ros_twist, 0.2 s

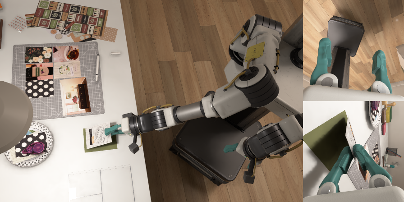R 556 -403 58, 59 -64 -50, 34 -37 87, 0. L 402 -14 177, 0 0 -100, 0 -100 0, 72. Camera 795 -218 963, -43 -14 -89, -57 80 15

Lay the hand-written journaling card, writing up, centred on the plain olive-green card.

right_twist: {linear: {x: 0.000, y: -0.001, z: -0.026}, angular: {x: 0.00, y: 0.00, z: 0.00}}
right_gripper: {position: 0.040}
left_twist: {linear: {x: 0.000, y: 0.000, z: 0.000}, angular: {x: 0.00, y: 0.00, z: 0.00}}
left_gripper: {position: 0.072}
